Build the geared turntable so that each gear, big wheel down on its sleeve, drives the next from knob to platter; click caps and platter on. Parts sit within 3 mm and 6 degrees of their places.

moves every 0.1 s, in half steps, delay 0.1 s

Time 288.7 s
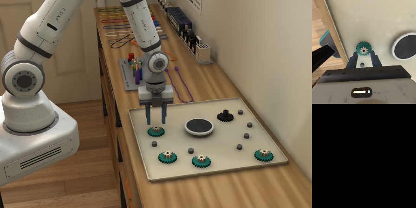C529 R499696565500600500599500513039e464553552

R499532502
R499534502
R500526500
R500516500
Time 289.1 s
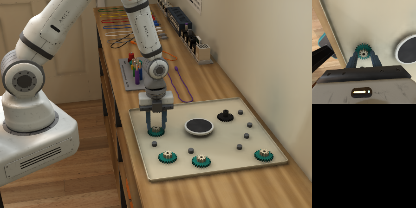C529 R499702565500600500599500513039e468557554

R500506500
hold
hold
R498500499500502500480
hold
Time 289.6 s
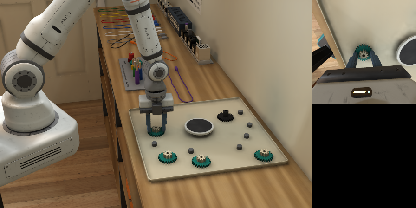C529 R499704565500600500599500513039e470558554

R500500500
hold
hold
hold
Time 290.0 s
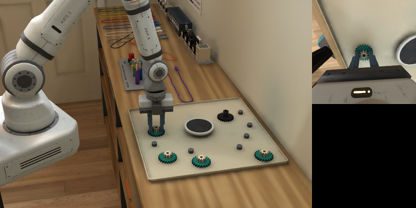C529 R499704565500600500599500512027e470558554

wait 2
R499482502
R498464510
R492444536
R486436566500498500500
R483436588
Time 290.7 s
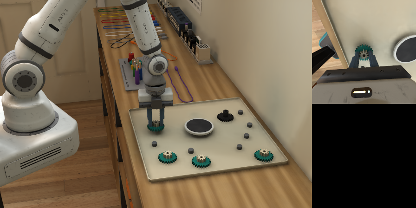C529 R498698568500600500599500512027e465554554

R478446599
R476454603502498501500
R478460605
R479464608
